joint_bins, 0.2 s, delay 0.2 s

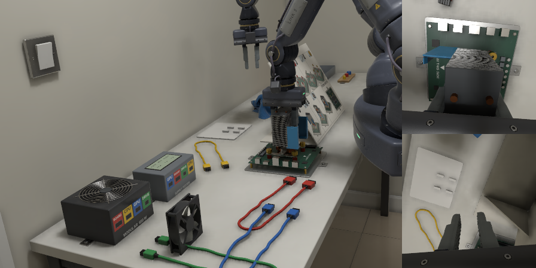R joints -2 24 -16 90 -15 63 77, 477 -328 242, 0 0 -100, -99 -14 0, 24. L joints -54 54 -22 107 3 35 109, 365 -45 99, 0 0 -100, 96 -29 0, 44. Torso joints 565. Base. Camera 320 1186 500, 22 -93 -31, -98 -20 -10

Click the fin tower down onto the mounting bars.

128 128 128 128 128 128 128 55 128 128 128 128 128 128 128 143 128 128 128 128
